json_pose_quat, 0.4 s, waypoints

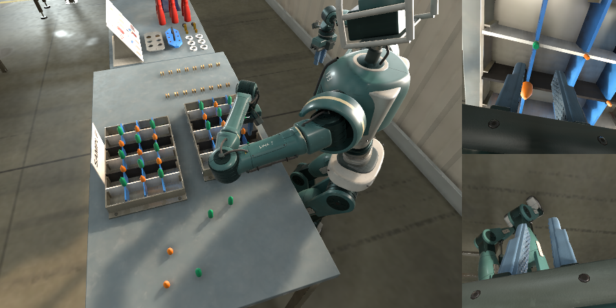R 267 -358 171, 0 0 -100, -38 -93 0, 24. L 352 173 99, 0 0 -100, 65 76 0, 32. Base. Camera -28 860 898, 35 -54 -76, -84 -54 0
{"right": {"position": [0.267, -0.358, 0.171], "rotation": [0.001, -0.981, 0.193, 0.002], "gripper": 0.024}, "left": {"position": [0.352, 0.173, 0.099], "rotation": [0.002, 0.347, 0.938, 0.001], "gripper": 0.032}, "base": [0.000, 0.000, 0.000]}

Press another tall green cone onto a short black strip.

{"left": {"position": [0.298, 0.310, 0.108], "rotation": [0.000, 0.348, 0.938, 0.000]}}
